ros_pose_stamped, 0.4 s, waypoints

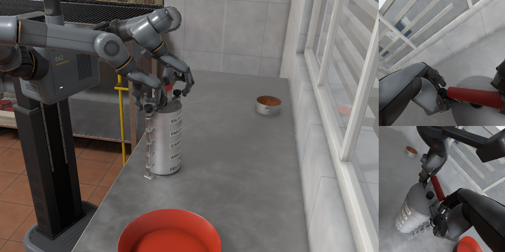R 572 -112 269, 0 0 -100, 75 66 0, 32, tips 16 23 124, 26 71 124, 6 71 124, -13 40 66. L 579 36 270, 0 0 -100, -79 -61 0, 32, tips 17 -22 124, 26 -71 125, 6 -71 124, -13 -40 66. Base. Camera 1217 -935 764, -45 75 -47, 85 53 3
right_pose: {position: {x: 0.5715, y: -0.1119, z: 0.2692}, orientation: {x: -0.410, y: -0.912, z: -0.002, w: 0.000}}
right_gripper: {position: 0.0320}
right_thumb: {thumb_x: 0.0164, thumb_y: 0.0226, thumb_z: 0.1235}
right_index: {index_x: 0.0258, index_y: 0.0713, index_z: 0.1243}
right_middle: {middle_x: 0.0056, middle_y: 0.0708, middle_z: 0.1244}
right_ring: {ring_x: -0.0131, ring_y: 0.0404, ring_z: 0.0662}
left_pose: {position: {x: 0.5789, y: 0.0358, z: 0.2702}, orientation: {x: 0.897, y: -0.442, z: -0.002, w: 0.000}}
left_gripper: {position: 0.0324}
left_thumb: {thumb_x: 0.0172, thumb_y: -0.0223, thumb_z: 0.1239}
left_index: {index_x: 0.0257, index_y: -0.0715, index_z: 0.1250}
left_middle: {middle_x: 0.0056, middle_y: -0.0709, middle_z: 0.1244}
left_ring: {ring_x: -0.0131, ring_y: -0.0403, ring_z: 0.0664}
base: {forward: 0.0000, left: 0.0000, turn_left: 0.000}

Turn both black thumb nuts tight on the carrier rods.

right_pose: {position: {x: 0.5717, y: -0.1119, z: 0.2691}, orientation: {x: -0.414, y: -0.910, z: -0.002, w: 0.000}}
right_gripper: {position: 0.0227}
right_thumb: {thumb_x: 0.0164, thumb_y: 0.0276, thumb_z: 0.1235}
right_index: {index_x: 0.0258, index_y: 0.0673, index_z: 0.1243}
right_middle: {middle_x: 0.0056, middle_y: 0.0658, middle_z: 0.1244}
right_ring: {ring_x: -0.0133, ring_y: 0.0399, ring_z: 0.0658}
left_pose: {position: {x: 0.5792, y: 0.0358, z: 0.2701}, orientation: {x: 0.897, y: -0.443, z: -0.002, w: 0.000}}
left_gripper: {position: 0.0210}
left_thumb: {thumb_x: 0.0172, thumb_y: -0.0283, thumb_z: 0.1230}
left_index: {index_x: 0.0247, index_y: -0.0655, index_z: 0.1240}
left_middle: {middle_x: 0.0056, middle_y: -0.0659, middle_z: 0.1244}
left_ring: {ring_x: -0.0132, ring_y: -0.0403, ring_z: 0.0660}
